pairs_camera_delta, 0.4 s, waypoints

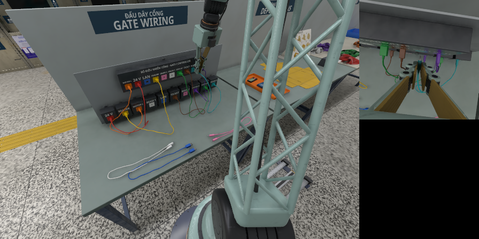R 119 -316 858, -10 57 81, 87 -35 36, 10. Base. Head -29 44. Camera 630, 0 -71 -70

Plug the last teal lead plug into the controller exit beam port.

position x=-2 y=-2 z=+3 rotation rx=+0.1 ry=+0.0 rz=+0.0 grip=-10 | base forward=+0 left=+0 turn_left=+0.0
